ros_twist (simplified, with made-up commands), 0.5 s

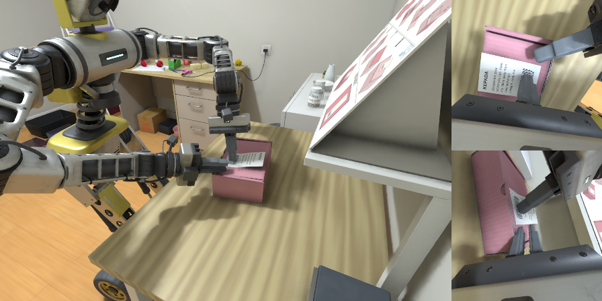R 477 -112 91, 82 53 -22, 26 1 97, 10. L 491 -57 90, 16 -24 -96, -99 -5 -15, 0. Base. Camera 647 -630 473, -25 82 -52, 96 29 -1

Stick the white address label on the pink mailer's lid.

right_twist: {linear: {x: 0.000, y: 0.000, z: 0.000}, angular: {x: 0.00, y: 0.00, z: 0.00}}
right_gripper: {position: 0.012}
left_twist: {linear: {x: -0.014, y: -0.001, z: 0.001}, angular: {x: 0.01, y: 0.01, z: -0.01}}
left_gripper: {position: 0.000}
cmd_vel: {linear: {x: 0.000, y: 0.000}, angular: {z: 0.000}}
